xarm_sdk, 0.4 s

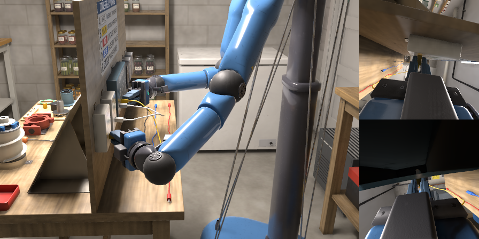R 538 109 193, 42 91 0, -1 0 -100, 12. L 532 449 193, 55 -84 -1, 1 -1 100, 12. Base. Camera 384 1402 601, -2 -94 -35, -100 2 1
right.set_servo_cartesian([538.4, 109.1, 193.3, -90.3, 0.3, -25.1])
right.set_gripper_position(106)
left.set_servo_cartesian([531.9, 449.5, 193.4, 90.4, 0.1, 33.3])
left.set_gripper_position(105)
base.move(0.0, 0.0, 0.0)

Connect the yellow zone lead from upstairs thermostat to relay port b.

right.set_servo_cartesian([539.2, 108.5, 192.9, -90.2, 0.2, -25.1])
right.set_gripper_position(233)
left.set_servo_cartesian([532.7, 448.9, 193.1, 90.4, 0.1, 33.3])
left.set_gripper_position(232)
